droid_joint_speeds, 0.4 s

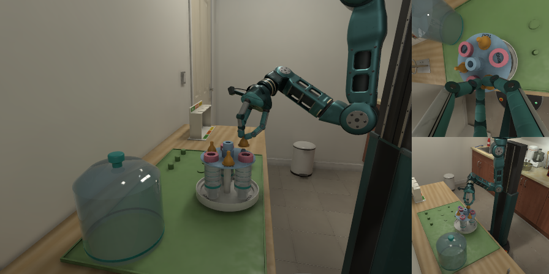R joints 30 -13 134 67 -89 123, 373 32 212, 35 38 -86, -58 -63 -52, 4, tips 0 -5 151, 11 6 151, -12 7 151. Torso joints 836. Base. Camera 383 749 421, 14 -94 -30, -99 -15 -1

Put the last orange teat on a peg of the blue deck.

[-0.05, 0.00, -0.04, -0.07, 0.03, -0.03, 1.00, 0.000, 0.000, 0.000, 0.000, 0.000, 0.000, 0.000, 0.000, 0.000, 0.000, 0.000, 0.000, 0.000]
